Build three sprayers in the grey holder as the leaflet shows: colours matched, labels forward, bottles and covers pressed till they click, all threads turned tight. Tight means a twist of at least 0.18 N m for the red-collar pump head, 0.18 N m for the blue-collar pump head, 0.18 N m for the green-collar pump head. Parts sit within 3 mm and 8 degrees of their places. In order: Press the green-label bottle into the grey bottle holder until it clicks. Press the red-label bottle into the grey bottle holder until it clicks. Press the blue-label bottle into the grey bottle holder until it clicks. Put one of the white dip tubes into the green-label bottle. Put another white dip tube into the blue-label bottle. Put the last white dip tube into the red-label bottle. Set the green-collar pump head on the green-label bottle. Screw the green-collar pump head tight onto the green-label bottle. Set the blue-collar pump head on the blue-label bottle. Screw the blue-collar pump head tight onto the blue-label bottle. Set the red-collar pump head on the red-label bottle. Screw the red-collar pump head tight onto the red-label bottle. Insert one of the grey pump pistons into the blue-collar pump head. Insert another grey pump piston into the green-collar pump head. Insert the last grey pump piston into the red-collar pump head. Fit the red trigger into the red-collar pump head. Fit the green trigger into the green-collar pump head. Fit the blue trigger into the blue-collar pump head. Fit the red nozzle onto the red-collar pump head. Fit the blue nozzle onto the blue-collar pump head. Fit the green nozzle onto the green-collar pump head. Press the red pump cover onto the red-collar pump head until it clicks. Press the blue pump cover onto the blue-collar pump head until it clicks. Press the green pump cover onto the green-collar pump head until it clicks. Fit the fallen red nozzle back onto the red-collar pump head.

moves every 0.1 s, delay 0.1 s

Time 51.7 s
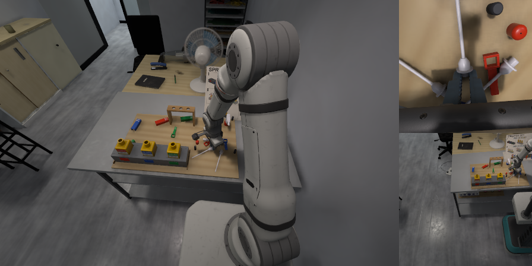C551 R520674364508600505455499589010e527534318

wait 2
R499490499500499499500
R498478498500498498500
R493462493501493492500
R486452488503488486500
R477445486507484478500
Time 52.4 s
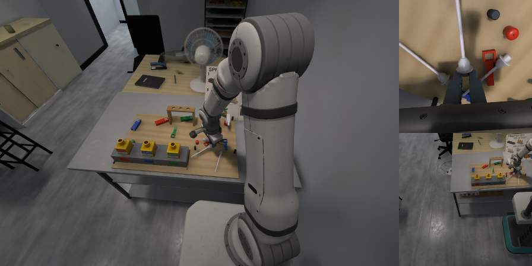C551 R517660362517598507447503585010e525527306

R471442486511482472500
R464443488516484470500
R459444489520486471500
R455446490525487473500
R453446490530487474500
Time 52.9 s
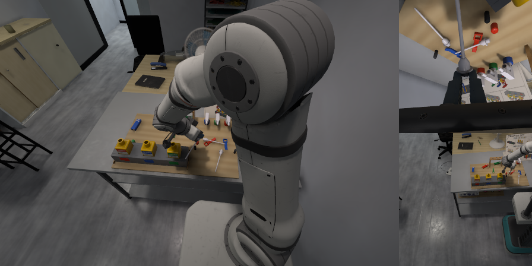C551 R499632356554572542430512570010e514522287

R452445491535487474500
R453445492538488475500
R456453491537490479500
R462466491532491484500
R475486493521494489500
